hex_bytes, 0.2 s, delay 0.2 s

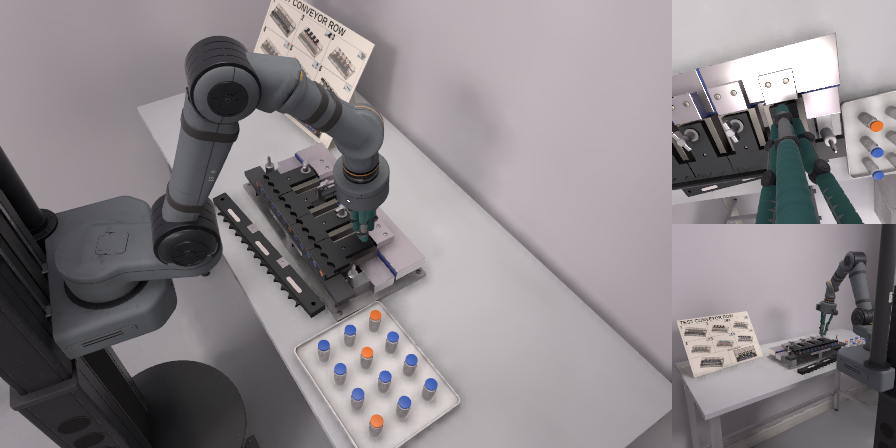R 70 808 695, 8 98 15, 87 0 -49, 18. Base. Camera 1746, 1 75 66, 100 -1 0

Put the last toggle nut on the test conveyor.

7F4801816800800800FFF800800800
